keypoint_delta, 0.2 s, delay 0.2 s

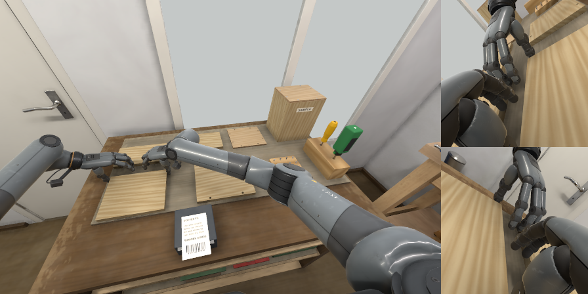R -267 536 444, -24 97 4, -96 -24 16, 81, tips 17 -1 125, 28 97 125, 6 98 125, -17 98 121. L -416 535 416, 22 97 13, -84 26 -48, 82, tips 17 1 124, 28 -97 125, 6 -98 124, -17 -97 121. Base. Head -8 43. Camera 576, 0 68 73, 100 0 0

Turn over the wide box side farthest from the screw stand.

R510494501475496503516504497t504511500i500500500m500500500r500500500 L492490500522495512483505490t504486501i500500500m500500500r500500500 B500500500
